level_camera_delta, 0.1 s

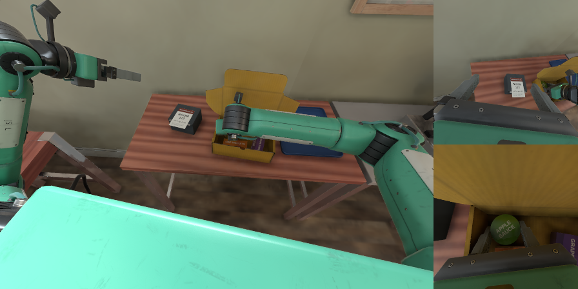R 54 509 425, 1 85 52, 100 -1 0, 56. L -267 268 434, 44 61 66, 88 -12 -47, 110. Base. Camera 533, 0 81 58, 100 0 0

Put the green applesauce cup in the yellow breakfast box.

R499506500500500500495 L500500500 B500500500
